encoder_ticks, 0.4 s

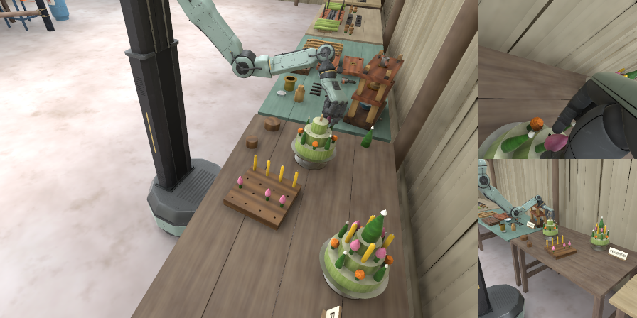R joints -16 35 74 -37 -90 44, 749 67 211, -7 -17 -98, 79 -61 5, 15, tips 20 33 149, 20 82 151, 8 53 82, -13 49 73. Torso joints 713. Base. Camera 864 -994 847, -34 67 -66, 88 47 2
1864,2446,2892,1626,1025,2549,15,20,33,149,20,82,151,8,53,82,-13,49,73,713,0,0,2048

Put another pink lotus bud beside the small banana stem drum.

1864,2448,2898,1626,1019,2544,18,19,30,149,21,82,150,8,54,87,-13,48,78,714,0,0,2048
